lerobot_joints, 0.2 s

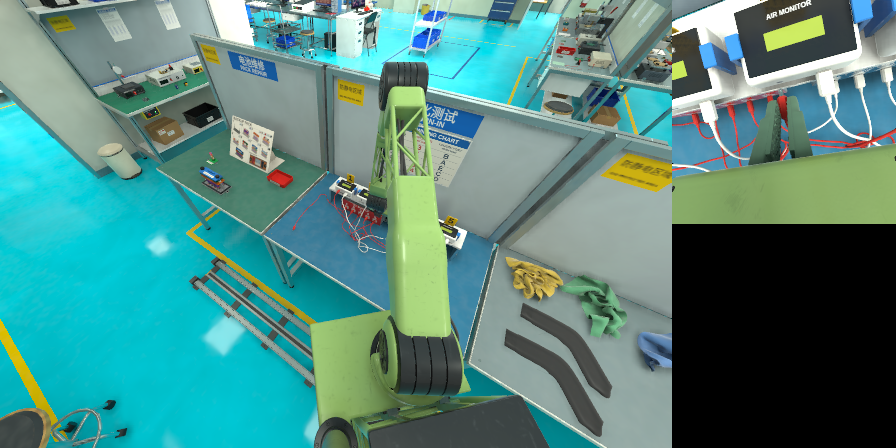R joints 12 64 123 26 -36 6, 765 -211 146, 37 -34 -87, -69 -73 0, 10. Torso joints 974. Base. Head -10 52. Camera 14 182 1088, 61 -11 -79, -17 -99 0
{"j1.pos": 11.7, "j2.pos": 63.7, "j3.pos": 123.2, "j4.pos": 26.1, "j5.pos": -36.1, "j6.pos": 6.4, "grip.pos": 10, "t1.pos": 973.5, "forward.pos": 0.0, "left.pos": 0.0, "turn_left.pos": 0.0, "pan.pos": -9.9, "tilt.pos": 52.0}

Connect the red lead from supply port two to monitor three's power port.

{"j1.pos": 11.9, "j2.pos": 63.8, "j3.pos": 122.8, "j4.pos": 26.8, "j5.pos": -36.3, "j6.pos": 6.0, "grip.pos": 0, "t1.pos": 973.5, "forward.pos": 0.0, "left.pos": 0.0, "turn_left.pos": 0.0, "pan.pos": -9.9, "tilt.pos": 52.0}
